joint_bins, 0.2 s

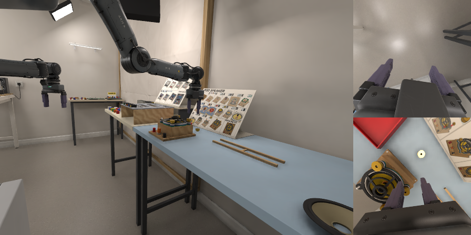R joints 19 18 39 66 35 -93 99, 393 -635 931, 0 1 -100, 7 -100 -1, 42. L joints 0 1 -11 99 3 -99 7, 428 180 927, 0 0 -100, 0 -100 0, 94. Torso joints 607. Camera -510 -545 1055, 98 0 -18, 1 -100 4

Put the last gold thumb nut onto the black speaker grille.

130 130 131 125 96 130 87 114 128 128 128 128 128 128 128 255 128
